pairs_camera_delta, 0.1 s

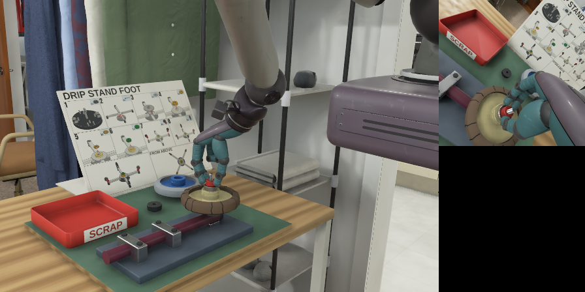R -19 68 945, -3 96 26, -78 -18 59, 17, tips 15 30 125, 24 62 125, 6 61 125, -10 40 66, -21 40 59. Camera 447, 3 -96 -26

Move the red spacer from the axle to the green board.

position x=+0 y=+0 z=+0 grip=-5 thumb thumb_x=+0 thumb_y=-1 thumb_z=+0 index index_x=+0 index_y=-5 index_z=+0 middle middle_x=+0 middle_y=-5 middle_z=+0 ring ring_x=+0 ring_y=+0 ring_z=+0 little little_x=+0 little_y=+0 little_z=-1
